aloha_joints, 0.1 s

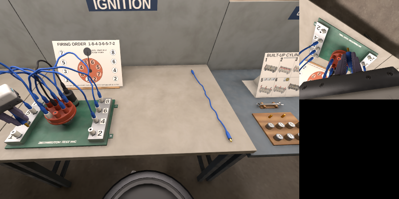R joints -109 96 72 100 -101 -99 -38, 520 423 258, 13 -1 -99, -70 71 -10, 15. Torso joints 663. Base. Head -2 47. Camera 249 -3 634, 68 -2 -73, -3 -100 0
[-1.909, 1.678, 1.261, 1.744, -1.761, -1.722, -0.659, 0.14, 0.663, 0.000, 0.000, 0.000, -0.029, 0.821]

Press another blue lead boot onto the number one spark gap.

[-1.935, 1.639, 1.258, 1.649, -1.678, -1.659, -0.382, 0.00, 0.662, 0.000, 0.000, 0.000, -0.030, 0.821]
